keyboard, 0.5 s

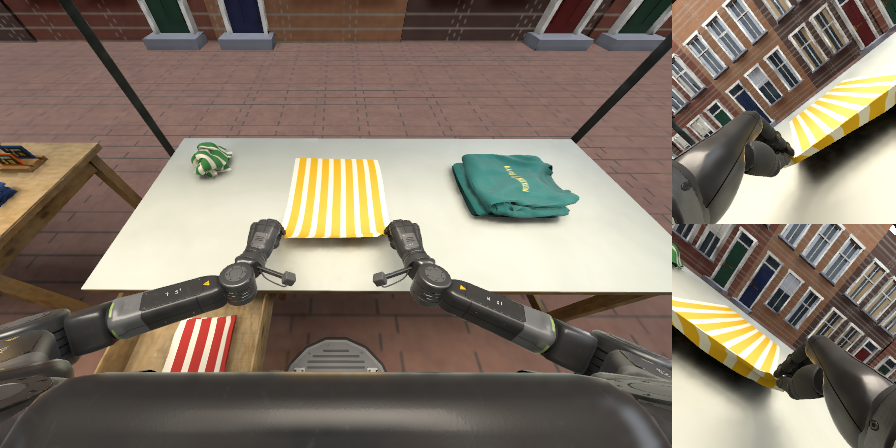R 159 562 371, -8 81 58, -11 -59 80, 0, tips 13 43 124, 22 51 126, 2 50 127, -13 47 122, -28 49 109. L -165 562 374, 8 81 59, -12 59 -80, 0, tips 11 -43 123, 21 -47 125, 2 -49 127, -13 -47 122, -27 -49 109. Base. Head 0 54. Camera 1445, 0 81 59, 100 0 0

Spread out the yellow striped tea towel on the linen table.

B -59 1 -0.1
